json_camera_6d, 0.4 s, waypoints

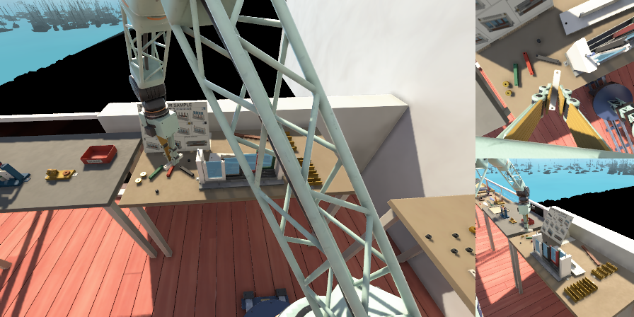R -300 2 838, 0 72 70, 85 36 -37, 15. Base. Camera 783, 0 -72 -69
{"arm": {"position": [-0.300, 0.002, 0.838], "rotation": [0.519, -0.594, 0.615, 0.855, 0.364, -0.370], "gripper": 0.015}, "base": [0.000, 0.000, 0.000]}

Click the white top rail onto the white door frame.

{"arm": {"position": [-0.250, -0.046, 0.801], "rotation": [0.723, -0.478, 0.499, 0.691, 0.496, -0.526], "gripper": 0.000}, "base": [0.000, 0.000, 0.000]}
